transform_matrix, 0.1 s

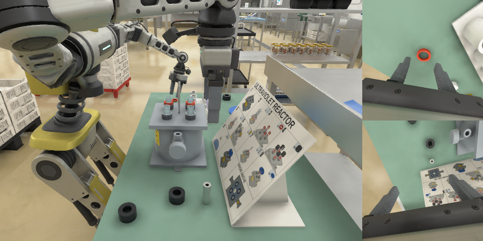R 420 -309 331, 0 0 -100, 0 100 0, 110. L 300 513 43, -20 -16 -97, 61 -79 0, 53. Base. Camera 370 -763 523, -2 89 -45, 100 3 1
right matrix: -1.000 0.000 0.000 0.420 0.000 1.000 0.001 -0.309 0.000 0.001 -1.000 0.331; gripper: 0.110
left matrix: 0.766 0.612 -0.198 0.300 0.592 -0.791 -0.156 0.513 -0.252 0.002 -0.968 0.043; gripper: 0.053
base: 0.000 0.000 0.000

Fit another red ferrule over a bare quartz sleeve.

left matrix: 0.765 0.612 -0.203 0.300 0.591 -0.791 -0.157 0.512 -0.257 0.000 -0.966 0.025
